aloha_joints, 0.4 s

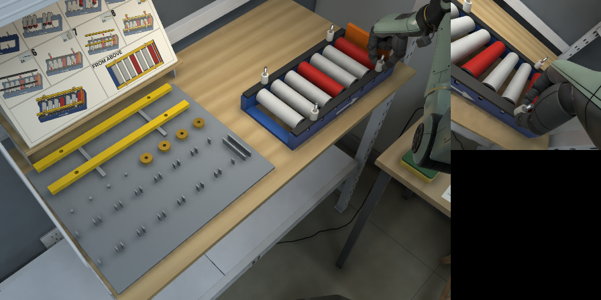R joints 25 19 91 30 -89 -55, 626 -130 84, 0 -2 -100, 82 57 -1, 5, tips 20 39 149, 22 71 150, 8 54 76, -14 52 68. Torso joints 790. Base. Camera -195 378 855, 60 -7 -80, -12 -99 -1
[0.435, 0.336, 1.587, 0.530, -1.560, -0.955, 0.04, 0.020, 0.039, 0.149, 0.022, 0.071, 0.150, 0.008, 0.054, 0.076, -0.014, 0.052, 0.068, 0.790, 0.000, 0.000, 0.000]

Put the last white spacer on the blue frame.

[0.434, 0.338, 1.591, 0.530, -1.565, -0.952, 0.06, 0.020, 0.038, 0.149, 0.022, 0.072, 0.150, 0.008, 0.054, 0.076, -0.014, 0.052, 0.068, 0.790, 0.000, 0.000, 0.000]
